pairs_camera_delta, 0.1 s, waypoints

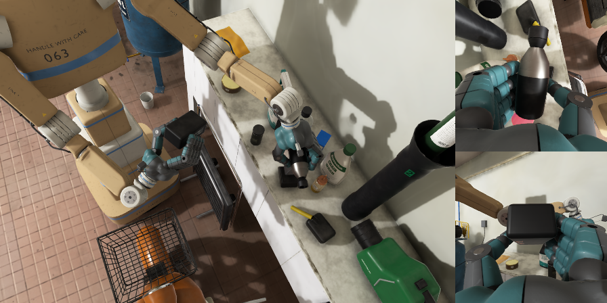R -142 -57 1109, 63 -77 -7, 74 63 -24, 68, tips 0 -48 180, 43 45 183, 14 45 183, -14 45 183, -43 45 183. L 252 26 1206, 29 65 71, -95 28 13, 45, tips 0 39 180, 43 -32 184, 14 -32 184, -14 -32 184, -43 -32 184. Camera 1243, 6 -45 -89

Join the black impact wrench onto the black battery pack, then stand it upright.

R: position x=+0 y=-1 z=-1 rotation rx=-0.7 ry=-0.3 rz=+0.5 grip=-15 thumb thumb_x=+0 thumb_y=+22 thumb_z=-4 index index_x=+0 index_y=-12 index_z=-2 middle middle_x=+0 middle_y=-12 middle_z=-2 ring ring_x=+0 ring_y=-12 ring_z=-2 little little_x=+0 little_y=-11 little_z=-2 | L: position x=-16 y=-36 z=-58 rotation rx=+0.0 ry=-0.1 rz=+0.0 grip=-14 thumb thumb_x=+0 thumb_y=-23 thumb_z=-6 index index_x=+0 index_y=+9 index_z=-2 middle middle_x=+0 middle_y=+10 middle_z=-2 ring ring_x=+0 ring_y=+10 ring_z=-2 little little_x=+0 little_y=+10 little_z=-2
